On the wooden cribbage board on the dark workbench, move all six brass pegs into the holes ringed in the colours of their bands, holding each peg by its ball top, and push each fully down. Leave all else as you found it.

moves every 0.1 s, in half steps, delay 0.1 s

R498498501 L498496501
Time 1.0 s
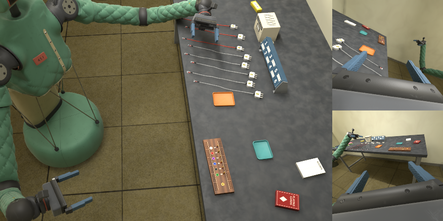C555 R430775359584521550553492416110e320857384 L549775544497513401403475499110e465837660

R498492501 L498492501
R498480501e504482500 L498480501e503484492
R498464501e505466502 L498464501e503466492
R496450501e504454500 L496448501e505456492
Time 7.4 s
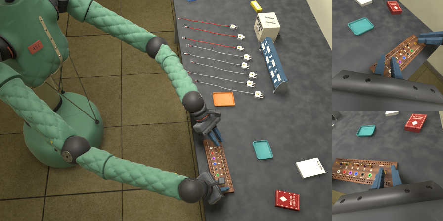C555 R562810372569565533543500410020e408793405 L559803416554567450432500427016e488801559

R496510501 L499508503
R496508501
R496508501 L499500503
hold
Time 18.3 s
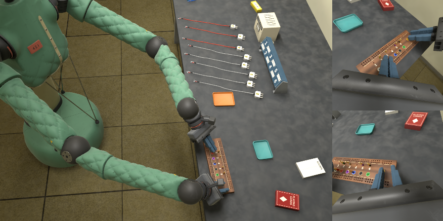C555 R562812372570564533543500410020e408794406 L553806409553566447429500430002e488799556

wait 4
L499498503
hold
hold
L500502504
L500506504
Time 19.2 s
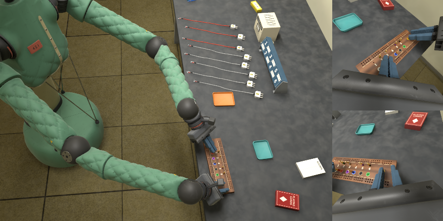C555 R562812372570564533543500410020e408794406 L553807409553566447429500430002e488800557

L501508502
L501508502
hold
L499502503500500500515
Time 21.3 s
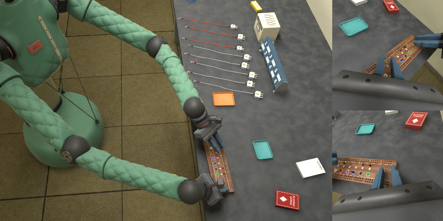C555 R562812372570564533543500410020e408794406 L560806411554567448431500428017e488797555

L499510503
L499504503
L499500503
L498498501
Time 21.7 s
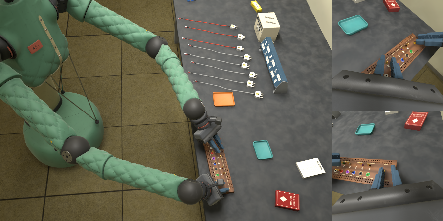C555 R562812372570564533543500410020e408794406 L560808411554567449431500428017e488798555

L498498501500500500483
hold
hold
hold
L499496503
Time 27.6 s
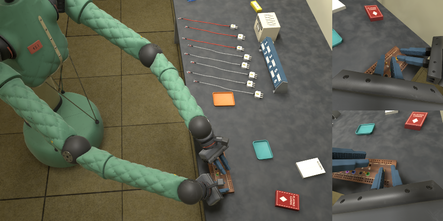C555 R561812372570564533543500410020e409795406 L563805386552566445427500432017e481786530

hold
L499498503
L499504503
L499510503
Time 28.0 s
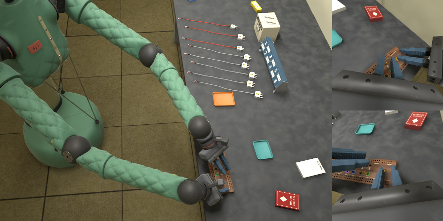C555 R561812372570564533543500410020e409795407 L563805386552565445427500431017e481787530

L499508503
L499504503
L499500503
L499498503500500500483
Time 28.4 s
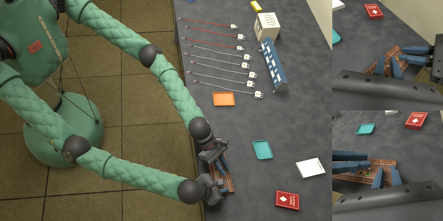C555 R561812372570564533543500410020e409795406 L563808386552565445427500431017e481788530

hold
hold
hold
L499494503
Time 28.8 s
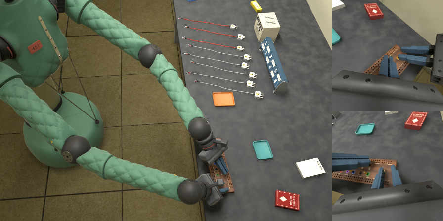C555 R561812372570564533543500410020e409795406 L563808386552565445427501432002e481788530

L499490503
L499484503
L499480503
L499476503
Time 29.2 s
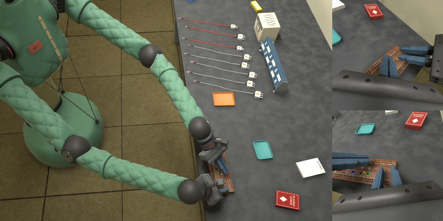C555 R562812372570564533543500410020e409795406 L563807386552565445427501431002e481787530

L497476503
L488478509
L474480521e499516509
L466492528
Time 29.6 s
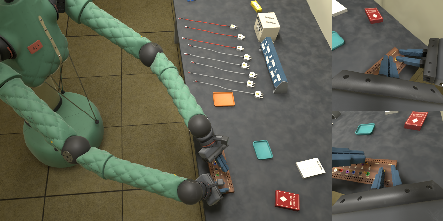C555 R561812372570564533543500410020e409795407 L562802386552565445427501431002e482785531

L465508526
L475514518
L486514508
L496506501
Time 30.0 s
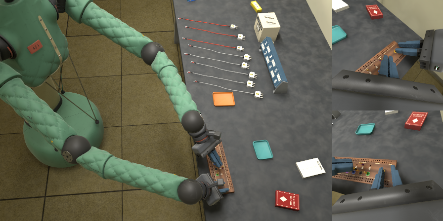C555 R561812372570564533543500410020e409794406 L556803391552565445427501431002e484792538

hold
hold
hold
L500500504
L500506504
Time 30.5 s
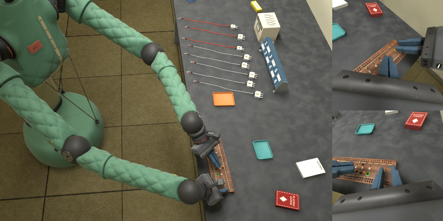C555 R562812372570564533543500410020e409794407 L555804391552565445427501431002e483792538

L499508503
L499508503
L499504503
hold
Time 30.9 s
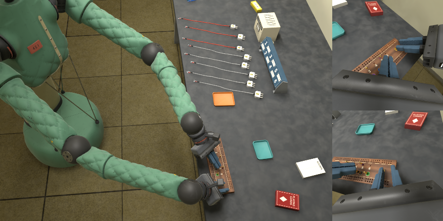C555 R561812372570564533543500410020e409794407 L555806391552565445427501431002e483793538

hold
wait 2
L499502503
L499506503
L499508503
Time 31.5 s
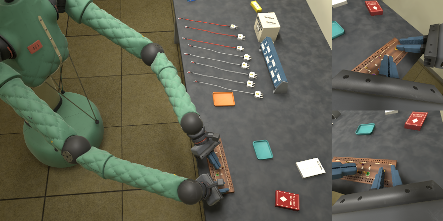C555 R561812372570564533543500410020e409794407 L555807391552565445427500432002e483793538

L499508503
hold
L499500503501500502515
hold
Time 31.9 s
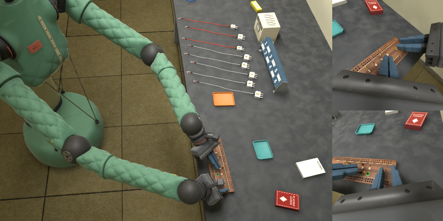C555 R561812372570564533543500410020e409794407 L555808391552565445427500432002e483794539

hold
hold
L499494503
L499484503
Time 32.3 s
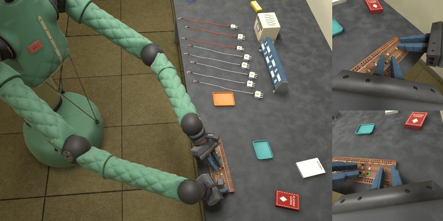C555 R562812372570564533543500410020e409794407 L555808391552565445427500432017e483794538

L501476504
L515476505
L528482506500498500500
L531492508
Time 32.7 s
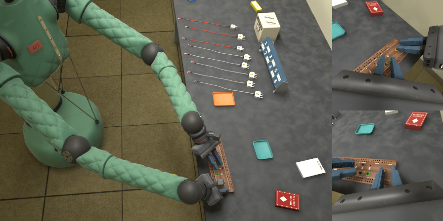C555 R561812372570564533543500410020e409794407 L557805391552565445427500432017e483792538

L524502506
L513506506
L503500503
hold
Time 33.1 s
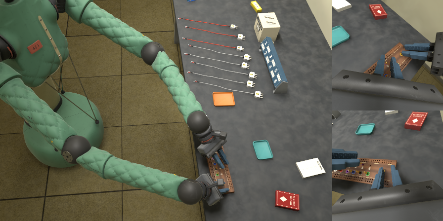C555 R562812372570564533543500410020e409794407 L562805392552566446428500431017e484790537

hold
L499504503
L498510501
L498510501
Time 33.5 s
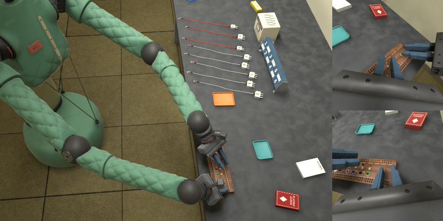C555 R561812372570564533543500410020e409794406 L562806392552565445428500431017e484790537

L499504503
hold
hold
L499496503500500500483
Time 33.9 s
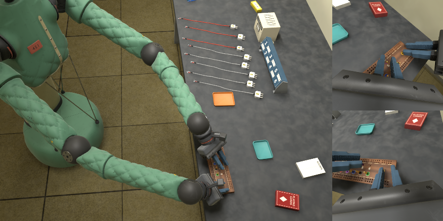C555 R561812372570564533543500410020e409794406 L562808392552565445428500431017e483791537

hold
hold
hold
hold
L499492503
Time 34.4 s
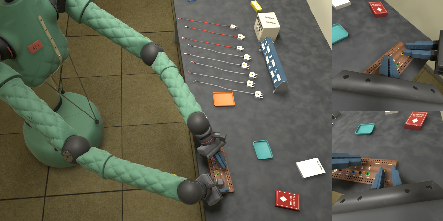C555 R561812372570564533543500410020e409794406 L562808392552566446428500431002e483791537

L499488503
L499482503
L499478503
L499476503
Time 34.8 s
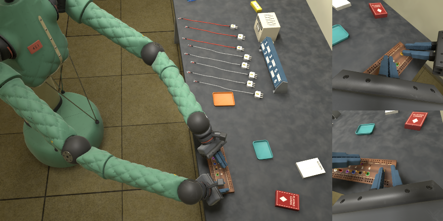C555 R562812372570564533543500410020e409795406 L562806392552566446428500431002e484790537

L497476503
L490468512
L482464526
L470478546
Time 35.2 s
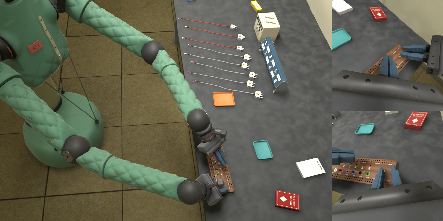C555 R562812372570564533543500410020e409794407 L561801393552565446428500431002e485789538

R498510505 L462498557
L468520546
L481528524
L491526510
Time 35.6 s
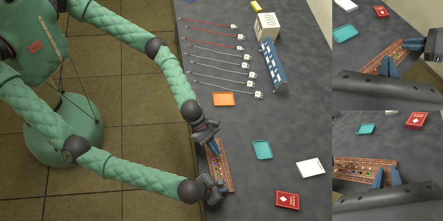C555 R561812372570564533543500410020e408795407 L555800402553565445428500431002e488794549

R498510501 L498514505
L499504503
hold
hold
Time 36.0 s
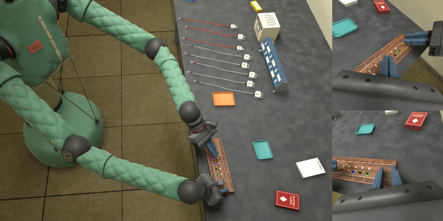C555 R562812372570564533543500410020e409794407 L554804403552566446428500431002e487796551

L499502503
R497510503 L499506503
L499510503
L499508503
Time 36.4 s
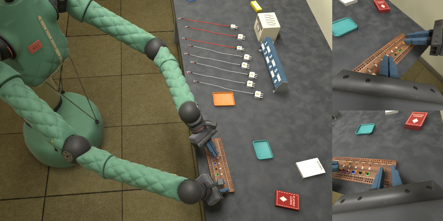C555 R562812372570564533543500410020e409794407 L554806404552566446428500431002e487797551

L499504503
hold
hold
hold
L499502503
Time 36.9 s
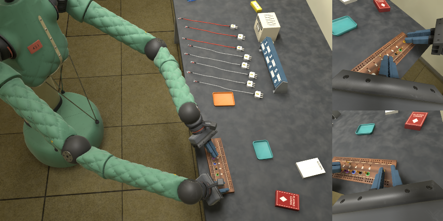C555 R562812372570564533543500410020e409794407 L554807404552565445428500431002e487798551

L499506503
L499508503
L501508502
hold
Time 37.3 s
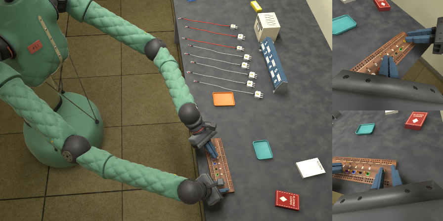C555 R561812372570564533543500410020e409794407 L554808404552565445428500431002e487798551

L501502502501500502515
hold
hold
hold
L498492501
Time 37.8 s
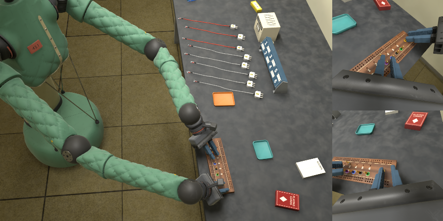C555 R562812372570564533543500410020e409794407 L554809404552566445428500431017e487798551

L497482503
L501476502
L515476505500498500500
L528482506500496500500
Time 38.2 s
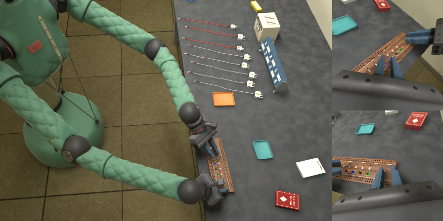C555 R562812372570564533543500410020e409794407 L554806404552566445428500431017e487797551

L531494508503496501500
L526504505503496501500
L512502504
L503500503
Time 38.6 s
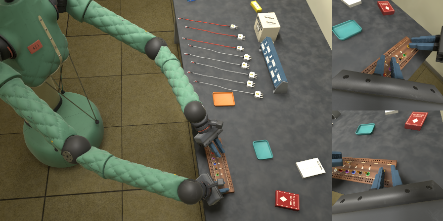C555 R562812372570564533543500410020e409794406 L560805404553567448430500429017e487794549

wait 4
L498498501
hold
hold
hold
L498504501
L498510501
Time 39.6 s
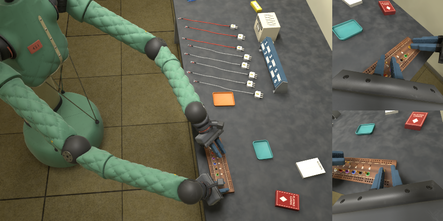C555 R562812372570564533543500410020e409794406 L560806404553567448430500429017e487794549

L499510503
L499504503
hold
L498498501498500501483
